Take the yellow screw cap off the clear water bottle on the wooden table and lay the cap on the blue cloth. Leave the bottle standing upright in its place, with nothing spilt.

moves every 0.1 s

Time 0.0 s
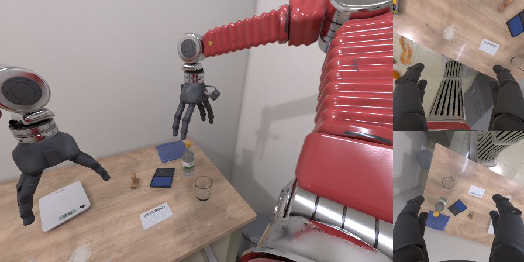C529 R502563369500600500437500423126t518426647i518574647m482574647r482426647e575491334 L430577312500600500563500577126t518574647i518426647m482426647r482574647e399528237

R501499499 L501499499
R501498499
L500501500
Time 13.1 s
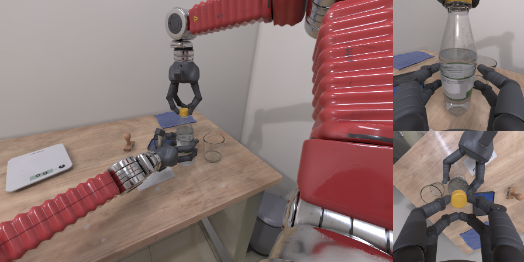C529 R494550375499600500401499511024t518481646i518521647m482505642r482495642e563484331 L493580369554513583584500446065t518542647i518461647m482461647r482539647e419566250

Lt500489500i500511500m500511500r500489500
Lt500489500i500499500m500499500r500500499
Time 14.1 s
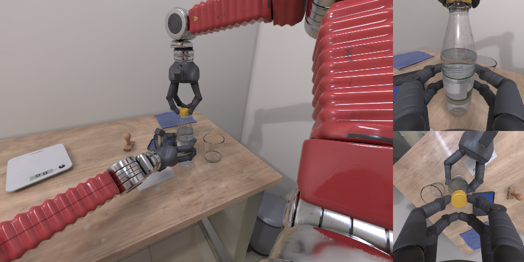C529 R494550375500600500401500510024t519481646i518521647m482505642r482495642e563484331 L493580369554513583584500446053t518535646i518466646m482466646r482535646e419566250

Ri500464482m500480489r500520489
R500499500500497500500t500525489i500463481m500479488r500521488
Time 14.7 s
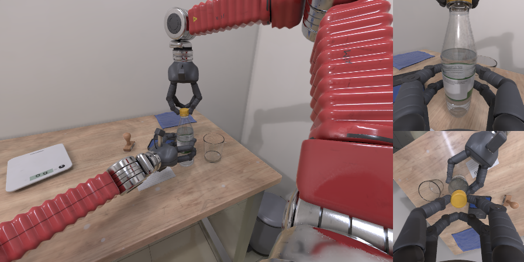C529 R493550375500600500400500491024t520481646i518521646m482505642r482495642e563485332 L493580369553513583584500446052t518535646i518466646m482467646r482535646e419566250

R495499498500463500500
R494499497500453500500
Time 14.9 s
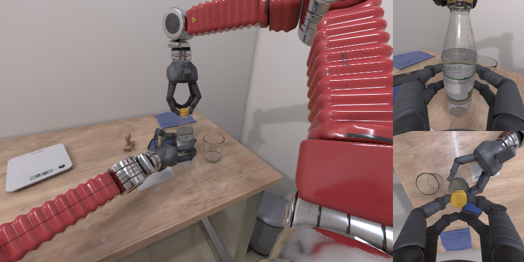C529 R492550375500600499407499463024t520481646i518521646m482505642r482495642e563487334 L493580369553513584585500447052t518535647i518467646m482467646r482536647e419567250

R494499496500448500500
R503497500500515500500 L501499499500500500500
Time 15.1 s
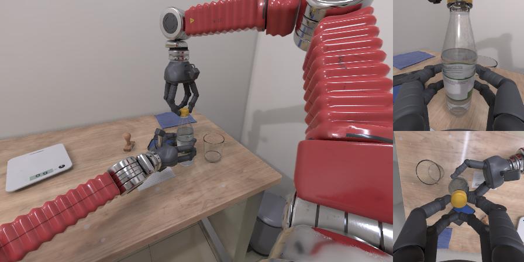C529 R491550374500600499421500439024t519481646i518521646m482505642r482495642e563490336 L493580369553513584584500447052t518535647i518467646m482467646r482535647e419567250

hold
L500499499
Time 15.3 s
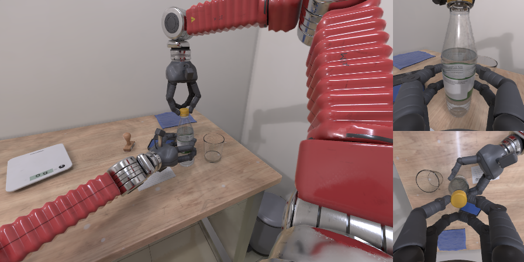C529 R492550375500600499408500462024t519481646i518521647m482505642r482495642e563487334 L493580369553513584585500447052t518535646i518467646m482467646r482535647e419568250

R501498500
hold
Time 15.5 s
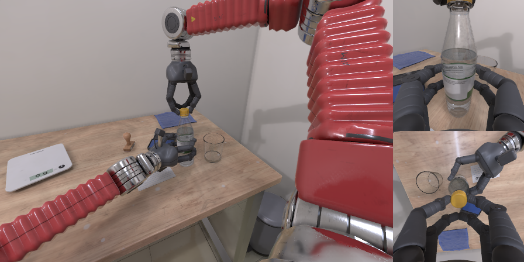C529 R492550375500600499406500466024t518481646i518521646m482505642r482495642e563487333 L493580369553513584584499446052t518535646i518467646m482467646r482535647e419567250

R500498499500499500500
R500499499500496500500
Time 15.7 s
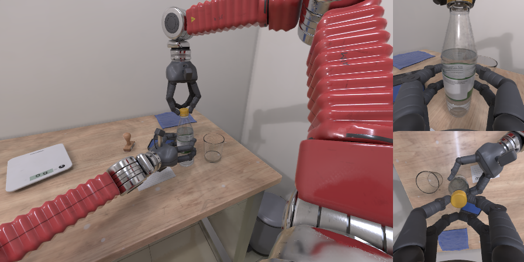C529 R492550375500600500406500465024t518481646i518521646m482505642r482495642e563487333 L493580369553513584584499446052t518535646i518467646m482467646r482535647e419567250

R500499499500493500500
R499499499500488500500e502506505
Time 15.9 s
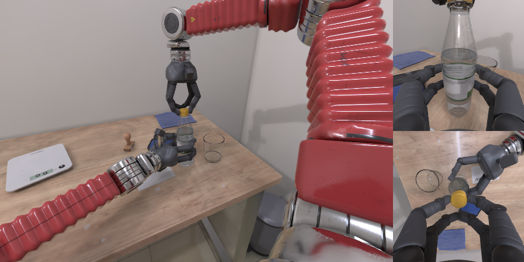C529 R492550375500600500408500460024t519481646i518521646m482505642r482495642e563487334 L493580369553513584585500447052t518535646i518467646m482467646r482535647e419567250

R498499498500480500500
R497499497500470500500
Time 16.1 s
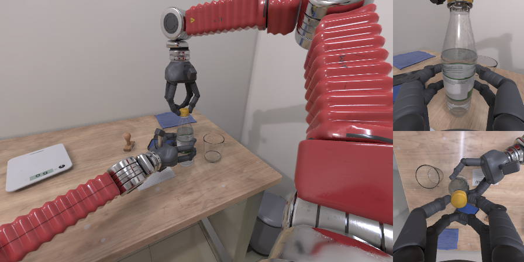C529 R491550374500600499416500445024t519481646i518521646m482505642r482495642e563489335 L493580369553513584585500447052t518535646i518467646m482467646r482535647e419567250

R496498496500460501500
R496498494500453500500
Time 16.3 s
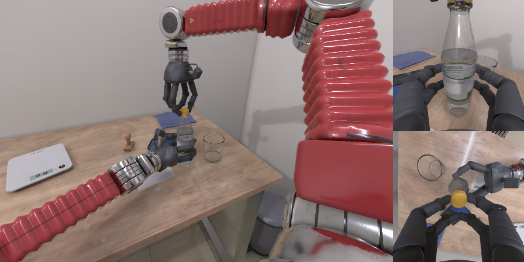C529 R490550373500600499437499423024t519481646i518521646m482505642r482495642e564490337 L493580369553513584585500447052t518535646i518467646m482467646r482535647e419567250

R497498493500450500500
R497498492500447500500e504513510
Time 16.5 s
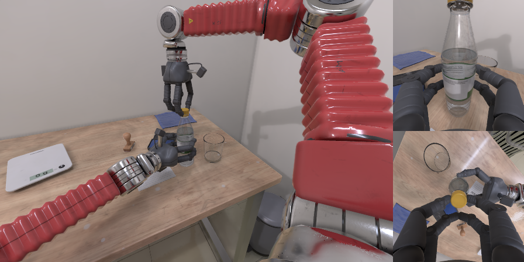C529 R489550372500600499470499405024t519481646i518521646m482505642r482495642e564492338 L493580369553513584585500447052t518535646i518467646m482467646r482535647e419567250

R499498491500447500500e505514509
R501497491500448500500t499524489i501464481m500480488r500520488e506512507
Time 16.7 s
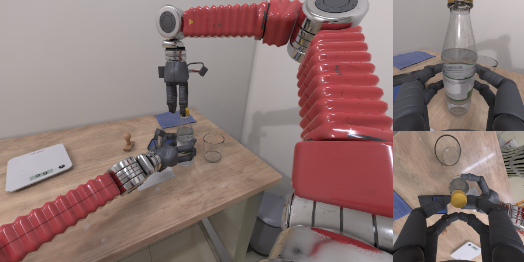C529 R489549370500600499507499400024t519481646i518521646m482505642r482495642e565495340 L493580369553513584585500447052t518535646i518467646m482467646r482535647e419567250

R502497491500447500500i501464481e507512506
R504498492500448500500t500524489i501464481
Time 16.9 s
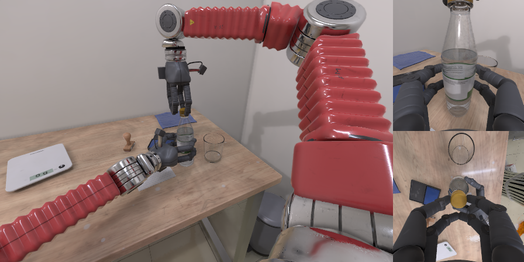C529 R490549369500600499543499410024t518481646i518521646m482505642r482495642e566498342 L493580369553513584585500447052t518535646i518467646m482467646r482535647e419567250

R506498493501447501500i501463481
R507497493501447501500
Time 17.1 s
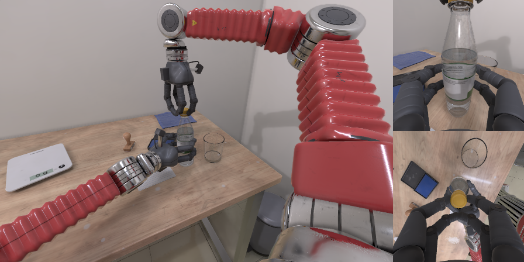C529 R491549367500600500573500432024t519481646i518521646m482505642r482495642e568500343 L493580369553513584585500447052t518535646i518467646m482467646r482535647e419567250

R507497495500446500500
R508498496500447499500e507514506
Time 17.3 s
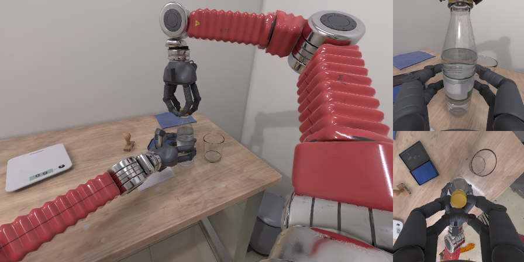C529 R492549366500600500593500464024t519481646i518521646m482505642r482495642e570502344 L493580369553513584585500447052t518535646i518467646m482467646r482535647e419567250

R508498497500447500500
R509498499500447500500
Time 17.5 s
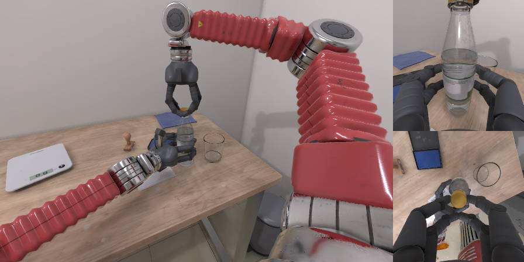C529 R494549366500600500600500501024t519481646i518521646m482505642r482495642e571505345 L493580369553513584585500447052t518535646i518467646m482467646r482535647e419567250

R509498501501448500500
R508498502501447500500
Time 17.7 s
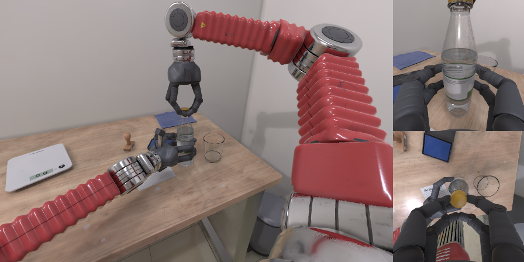C529 R495549366500600500596500529024t519481646i518521646m482505642r482495642e572507346 L493580369553513584585500447052t518535646i518467646m482467646r482535647e419567250

R508498503500447500500
R507497505500448500500e504512505
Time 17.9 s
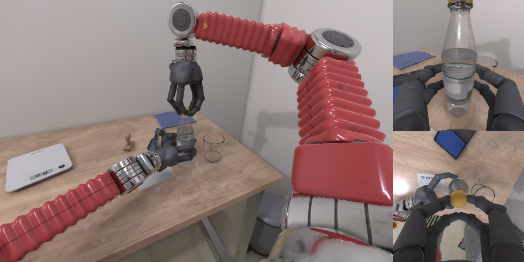C529 R497549367500600500572500570024t519481646i518521646m482505642r482495642e574509346 L493580369553513584585500447052t518535646i518467646m482467646r482535647e419567250

R506498506500447500500 Lt500485496i500519496m500519496r500477494
R505498507500447500500t499525489i501463481
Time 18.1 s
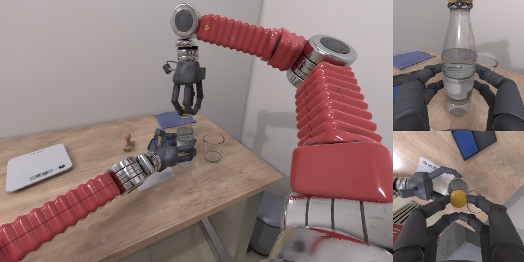C529 R498549369499600500541500591024t519481646i518521646m482505642r482495642e574512347 L493580369553513584585500447052t518535646i518467646m482467646r482535647e419567250

R503498507501447500500i501463481
R501497508501447501500i501463481
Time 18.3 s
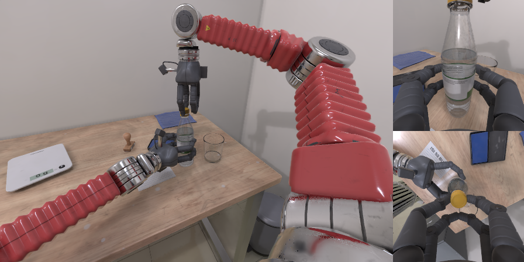C529 R498549370499600500504500600024t518481646i518521646m482505642r482495642e574513348 L493580370553513584585500447052t518535646i518466646m482467646r482535646e419567250

R501496507500451501500i501463481
R500497505500460500500i501463482e496504503
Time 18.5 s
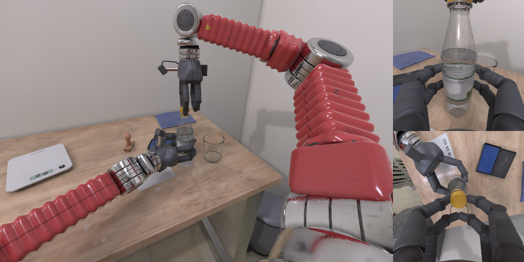C529 R498548372499600499471500596024t518481646i518521646m482505642r482495642e574513348 L493580369553513584585500447052t518535646i518466646m482466646r482535646e419567250

R499497503501472500500i501463482e496504503
R499498502501486500500i501464482
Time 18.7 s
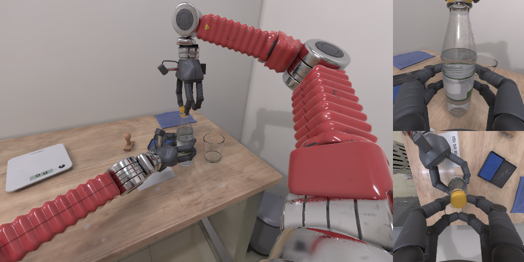C529 R498548373499600500455500589024t518481646i518521646m482505642r482495642e573514349 L493580369553513584585500447052t518535646i518466646m482466646r482535646e419567250

hold
hold
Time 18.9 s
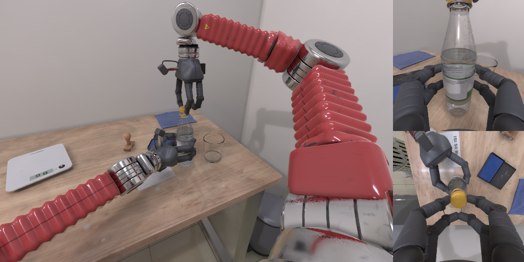C529 R497548373499600500454500589024t518481646i518521646m482505642r482495642e572514349 L493580369553513584585500447052t518535646i518466646m482466646r482535646e419567250

R501496499500500500500
R501492499t501521492i501468486m500485492r500515492 Lt500488497i500518496m500518497r500480495
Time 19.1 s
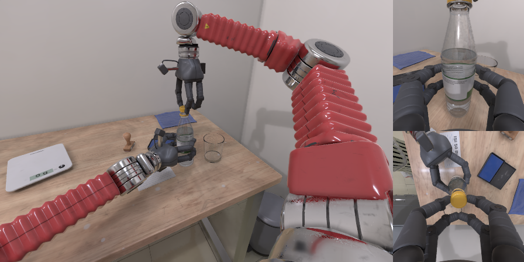C529 R498547373499600500454500589024t518481646i518521646m482505642r482495642e572514349 L493580369553513584585500447052t518535646i518466646m482466646r482535646e419567250

R501488500t501518493i501472488m500488494r500512494 Li500517497m500516497r500481495
R501486501t500516494i501475490m500491496r500509496e498490496 Lt500492498i500512498m500512498r500486497
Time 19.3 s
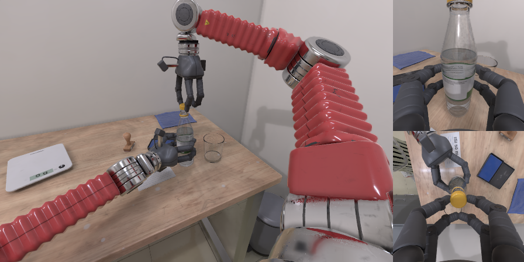C529 R498545373499600500454500589025t519480647i518521646m482505642r482495642e572513349 L493580369553513584585500447053t518535646i518466646m482466646r482535646e419567250

R500484505503501501500t500515494i501477491m500492496r500508496e499486494 Lt500497500i500504500m500504500r500495500
R499485511507502502500t500514495i501478492m500493497r500507497e501486493 Lt500500501i500501500m500501500r500500501
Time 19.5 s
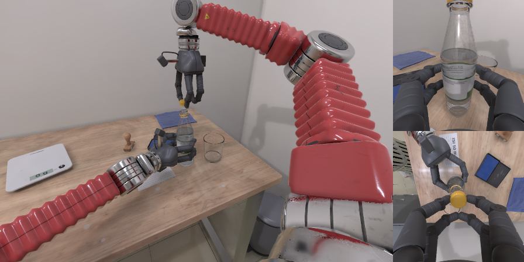C529 R497543374498600501454498589025t518480647i518521646m482506642r482494642e572510347 L493580369553513584585500447054t518536646i518466646m482466646r482536646e419567250

R498489523510503503500t500513495i501479492m500494497r500506497 Lt500500501i500499500m500500499r500499500
R496493536511503504500i501480493m500495498r500505498 Lt500499500m500500499r500499500
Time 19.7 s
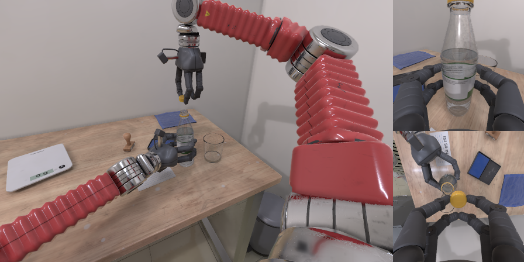C529 R497540380496599510457489589025t518480647i518521646m482506643r482494643e572508346 L493581369553513584585500447058t518538647i518464646m482464646r482538647e419567250

R494498546511503504500t500513496 Lt500499499m500500499r500500499
R494503550511503504500t500512496i501481494m500496498r500504498 Lt500502499i500498500m500498500r500501499
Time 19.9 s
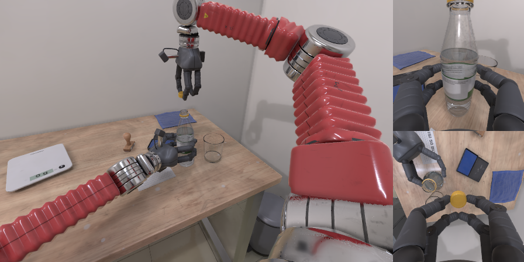C529 R495540390493598517459481589025t518479647i518521647m482506643r482494643e570508347 L493581369553513584585500447059t518538646i518463646m482463646r482538647e419567250

R494508553510503504500i501482494 Lt500506500i500493500m500493501r500505500
R494512553510503504500i501482494 L500498499t500510500i500489500m500489501r500509500
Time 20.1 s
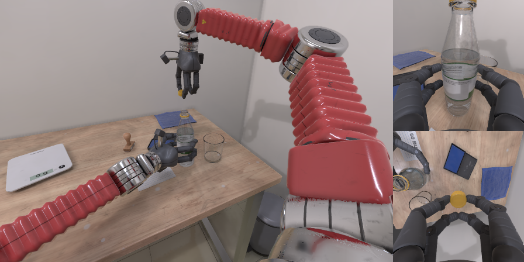C529 R493542401491597524462475589025t518479647i518521647m482506643r482494643e568508347 L493581369553513584585500447067t518542646i518460647m482459647r482541647e419567250

R494517552509503504500i501482494 L498497496t500513500i500488500m500489500r500513500
R494520550509503504500i501482494 L495496491t500511500i500489500m500489500r500511500
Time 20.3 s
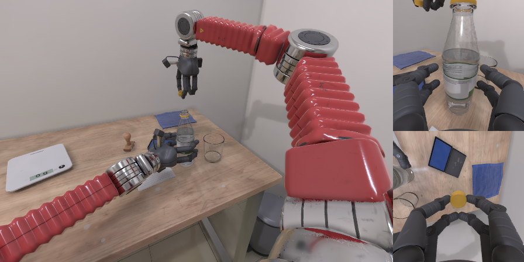C529 R492546412489595530464469588025t518479647i518521647m482506643r482494643e565509349 L492580368553513584585500447083t518551646i518452647m482452647r482549647e418567249

R495523547509502504500i501482494 L492496484t500507500i500491500m500491500r500509500
R495526548509502504500 L487494478e480509483
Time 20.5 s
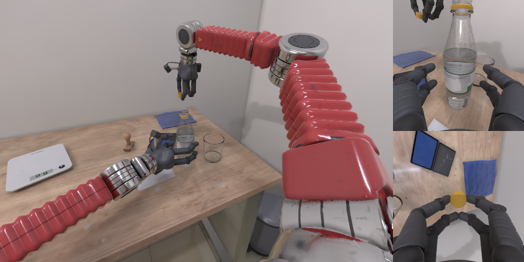C529 R491551423487593535466462586025t518479647i518521647m482506643r482494643e562511350 L490580365553513584585500447092t518555646i518446647m482446647r482554647e416568247

R495529546508502504500 L483492473e475509477
R494531544508502504500 L481491469
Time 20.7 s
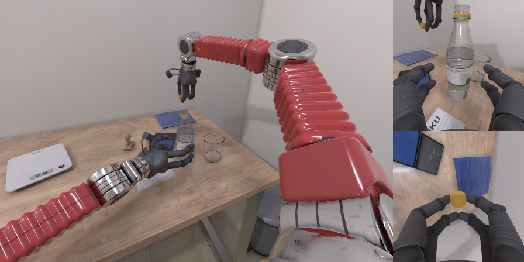C529 R489558432485590540469457585025t518479647i518521647m482506643r482494643e559513352 L486578359553513584585500447094t518555646i518445647m482445647r482555647e411570243

R495534541509502504500 L480489467
R495536539509502504500 L481488468
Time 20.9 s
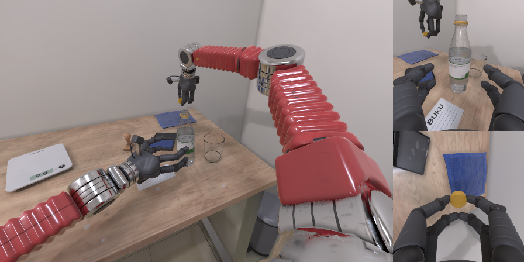C529 R488565441484587546471451582025t518479647i518521647m482506643r482494643e555516354 L482576352553513584585500447094t518555646i518445647m482445647r482556647e405571237

R496539539508501504500e484524510 L483487471
R495540537508500503500e482527510 L486488477
